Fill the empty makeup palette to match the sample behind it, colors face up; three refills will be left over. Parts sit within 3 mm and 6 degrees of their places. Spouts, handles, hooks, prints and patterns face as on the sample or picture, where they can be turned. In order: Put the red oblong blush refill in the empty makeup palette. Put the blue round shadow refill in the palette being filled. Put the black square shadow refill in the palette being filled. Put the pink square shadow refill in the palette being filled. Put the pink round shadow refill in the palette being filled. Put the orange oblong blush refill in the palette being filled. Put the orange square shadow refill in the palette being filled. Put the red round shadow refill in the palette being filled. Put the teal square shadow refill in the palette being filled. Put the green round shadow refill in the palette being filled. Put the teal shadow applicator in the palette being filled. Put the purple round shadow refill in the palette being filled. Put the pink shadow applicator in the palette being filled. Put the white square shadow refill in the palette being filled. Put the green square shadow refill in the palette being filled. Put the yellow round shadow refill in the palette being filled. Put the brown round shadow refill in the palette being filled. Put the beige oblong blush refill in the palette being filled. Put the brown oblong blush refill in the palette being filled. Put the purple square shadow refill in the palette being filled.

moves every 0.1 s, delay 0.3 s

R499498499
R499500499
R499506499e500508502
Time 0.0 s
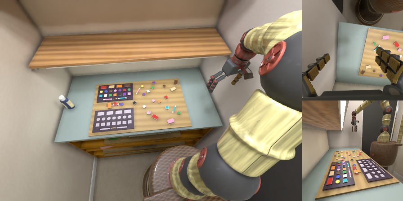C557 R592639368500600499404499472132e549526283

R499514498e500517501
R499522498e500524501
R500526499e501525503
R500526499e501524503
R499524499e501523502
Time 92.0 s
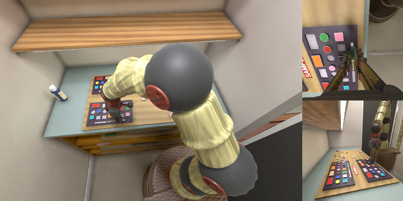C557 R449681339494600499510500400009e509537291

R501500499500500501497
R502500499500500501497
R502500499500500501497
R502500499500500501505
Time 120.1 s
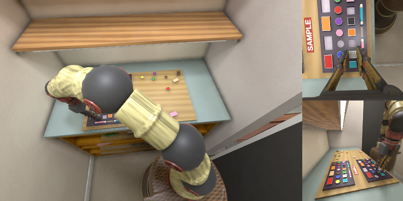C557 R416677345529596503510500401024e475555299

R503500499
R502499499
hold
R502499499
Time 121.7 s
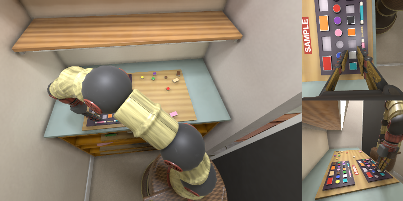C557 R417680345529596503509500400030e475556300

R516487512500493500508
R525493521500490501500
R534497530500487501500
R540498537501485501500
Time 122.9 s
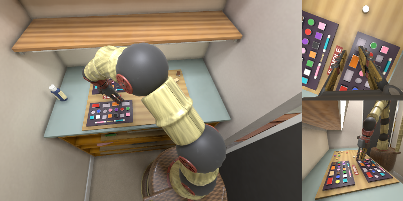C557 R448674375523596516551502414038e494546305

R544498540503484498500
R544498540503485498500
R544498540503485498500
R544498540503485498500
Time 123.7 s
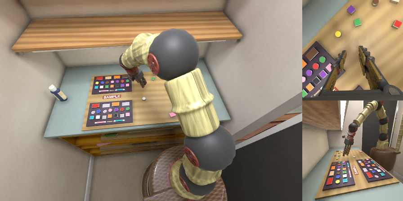C557 R482674407517594530582503443038e511544313

R527503525505489497500
R519503517504492498500
R511502509502495499500
R505500504501498499500
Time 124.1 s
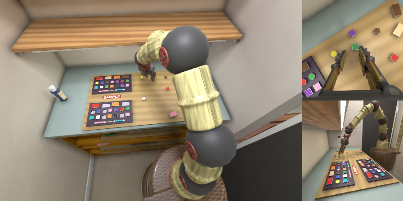C557 R497675421514591538592502461038e517546318

hold
R500499499
hold
hold
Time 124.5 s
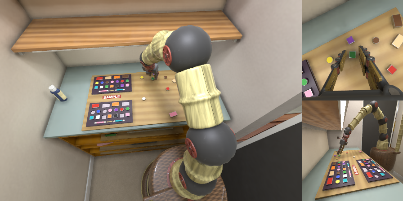C557 R501677425513590541594501467038e519547320

R501502499499502500500
R501506499498504500500
R500509500
R501508500498501500484
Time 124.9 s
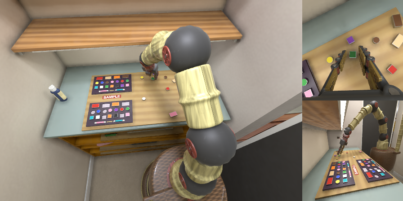C557 R501677425513590541594501467038e519547320

R502506499
R502503499
hold
hold
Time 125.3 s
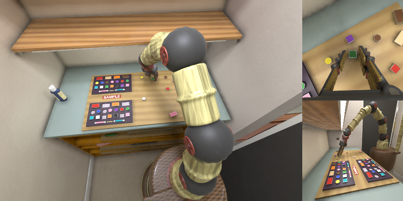C557 R501681425515591538593500464038e518549323

hold
R501498499500500500492
hold
hold
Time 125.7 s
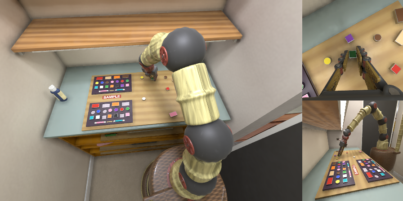C557 R501682425515591538593500464025e518549324

hold
R501495500501500500500
R501489499503500501500
R499483496504502501500
R495480492503504502500
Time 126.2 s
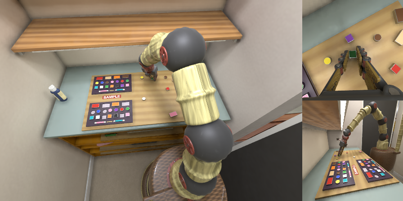C557 R501682425515591538593500464024e518549323

R488483485500507502500
R480488478496510502500
R471494470494512503500
R465497465494514503500
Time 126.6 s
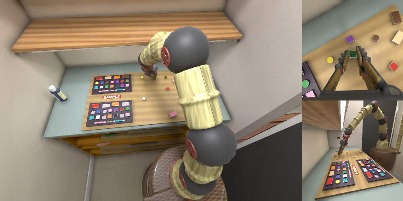C557 R500676423515590541592503462024e518547319

R463498461495515503500
R463498459496515503500
R463499459497515503500
R462499459497515503500
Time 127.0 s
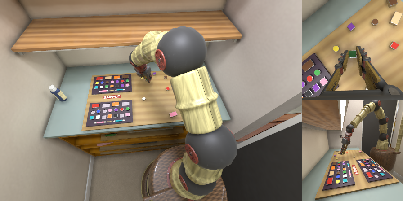C557 R489674413518592534585503447024e514545315

R462499459497515503500
R462499459498515503500
R462499459498515502500
R462499459498515502500
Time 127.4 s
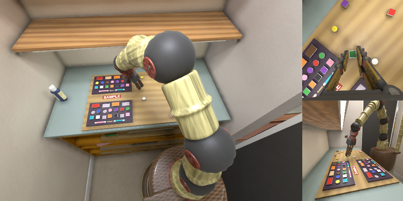C557 R476673399521594527574503433024e507544310

R462499459497515502500
R463499459497515501500
R462498460498515501500
R462499459498515501500
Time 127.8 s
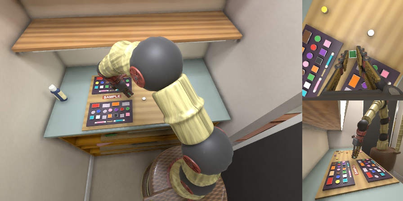C557 R459673381524595520556504417024e500544306

R462500458498515501500
R462499459498515500500
R465500462498515500500
R469502466499514500500
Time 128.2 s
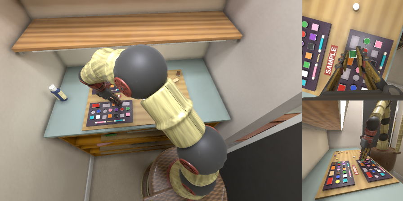C557 R444673365526596513538502407024e493546302

R477505473499511500500
R484505482499508500500
R492503490499505501500
hold
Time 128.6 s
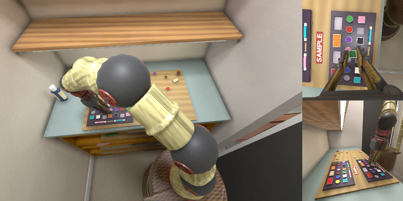C557 R430674350529596506519501402024e484549299

R501499498
hold
hold
R501502499500501500500
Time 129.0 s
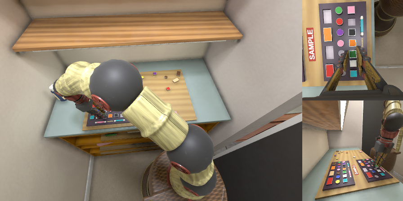C557 R425676345529596503511500401024e481551298

R502505499
R502507499
R502506500
R502504500
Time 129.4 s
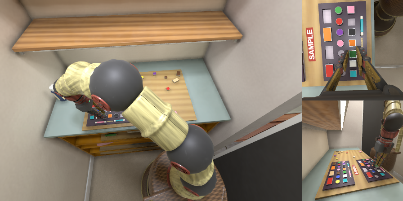C557 R425676345529596503511500401024e481551299

R503501499
R503500499
R502499499
hold
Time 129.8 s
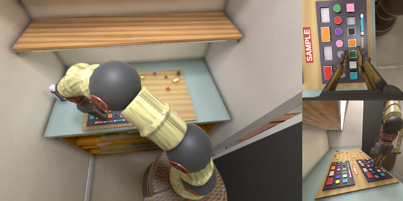C557 R425679345529596503510500400024e480553299

R502499499500500499500
hold
hold
R502499499500500500510
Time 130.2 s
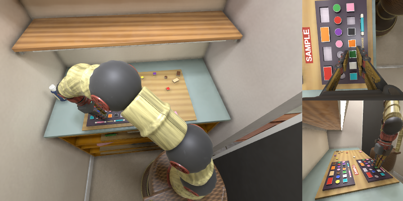C557 R426679345529596503510500400024e480553299

R502499499500500500506
hold
hold
R500497500
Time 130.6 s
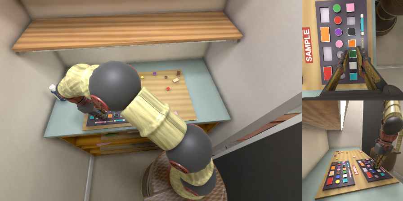C557 R426679345529596503510500400024e480553299

R500491500
R501486500
R505482504500498501500
R509484509500494501508
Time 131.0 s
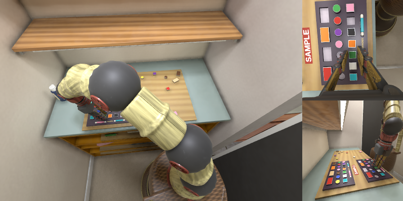C557 R426680345530595503510500400030e480553299

R516489520500489501500
R521494530501486501500
R527498539502484501500
R530498543502482500500
